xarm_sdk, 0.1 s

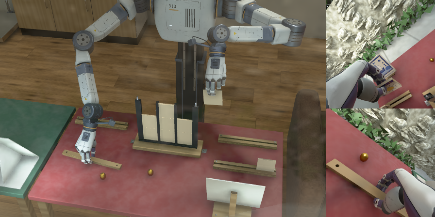R 656 -327 15, 0 0 -100, 99 -13 0, 19, tips 14 29 124, 23 63 125, 6 63 125, -10 43 56, -22 42 51. L 553 197 395, 0 7 -100, -100 0 0, 3, tips 15 -36 124, 24 -54 125, 7 -55 125, -10 -42 56, -22 -42 51. Base. Camera 1880 337 1419, -74 -19 -64, -22 97 -4
right.set_servo_cartesian([655.8, -327.0, 15.1, 180.0, 0.0, 82.7])
right.set_gripper_position(170)
right.move_thumb(14.4, 28.9, 124.2)
right.move_index(23.4, 63.3, 125.1)
right.move_middle(5.8, 63.0, 125.3)
right.move_ring(-9.8, 42.9, 55.9)
right.move_little(-21.9, 42.0, 51.0)
left.set_servo_cartesian([553.0, 197.0, 395.0, -179.8, 3.8, -89.8])
left.set_gripper_position(26)
left.move_thumb(15.1, -36.4, 124.2)
left.move_index(23.6, -53.9, 125.3)
left.move_middle(6.8, -54.7, 125.1)
left.move_ring(-10.3, -42.3, 55.9)
left.move_little(-21.8, -41.5, 50.8)
base.move(0.0, 0.0, 0.0)

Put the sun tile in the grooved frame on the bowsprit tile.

right.set_servo_cartesian([655.9, -327.3, 15.2, 180.0, 0.0, 82.7])
right.set_gripper_position(40)
right.move_thumb(14.8, 42.8, 120.3)
right.move_index(22.6, 57.2, 123.4)
right.move_middle(6.2, 55.9, 122.6)
right.move_ring(-9.9, 43.2, 55.7)
right.move_little(-21.6, 42.1, 51.1)
left.set_servo_cartesian([534.5, 148.7, 415.1, -180.1, 4.9, -89.8])
left.set_gripper_position(0)
left.move_thumb(15.4, -44.3, 122.1)
left.move_index(22.6, -49.7, 124.2)
left.move_middle(6.1, -51.6, 123.9)
left.move_ring(-10.5, -42.6, 55.7)
left.move_little(-21.4, -41.5, 50.8)
